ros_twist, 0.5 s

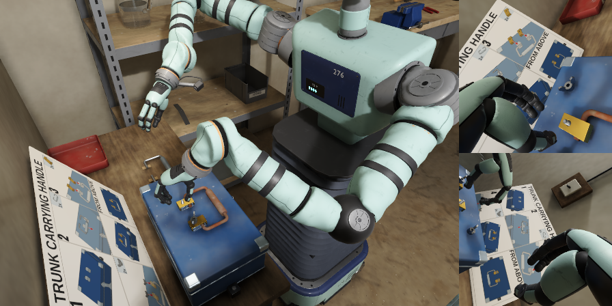R 538 -213 236, 42 3 -91, 74 57 36, 29, tips 13 19 105, 18 60 105, 3 60 105. L 575 -5 165, 1 0 -100, -86 51 -1, 29, tips 13 -19 105, 20 -60 105, 6 -60 105. Base. Camera 729 442 690, -42 -63 -65, -82 57 -2

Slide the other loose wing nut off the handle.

right_twist: {linear: {x: 0.000, y: 0.000, z: 0.000}, angular: {x: 0.00, y: 0.00, z: 0.00}}
right_gripper: {position: 0.029}
right_thumb: {thumb_x: 0.000, thumb_y: 0.000, thumb_z: 0.000}
right_index: {index_x: 0.000, index_y: 0.000, index_z: 0.000}
right_middle: {middle_x: 0.000, middle_y: 0.000, middle_z: 0.000}
left_twist: {linear: {x: -0.017, y: 0.101, z: 0.000}, angular: {x: 0.00, y: 0.00, z: 0.00}}
left_gripper: {position: 0.029}
left_thumb: {thumb_x: 0.000, thumb_y: 0.000, thumb_z: 0.000}
left_index: {index_x: 0.000, index_y: 0.000, index_z: 0.000}
left_middle: {middle_x: 0.000, middle_y: 0.000, middle_z: 0.000}
cmd_vel: {linear: {x: 0.000, y: 0.000}, angular: {z: 0.000}}
